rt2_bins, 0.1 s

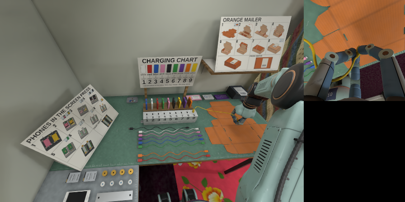R 385 -384 112, -3 -9 -100, -83 -55 7, 2, tips 0 -3 146, 14 8 144, -4 6 146. Base. Camera 55 200 695, 70 -8 -71, -12 -99 0

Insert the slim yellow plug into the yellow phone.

0 129 140 141 128 133 169 223 128 129 127 126 128 127 129 127 127 128 128 128
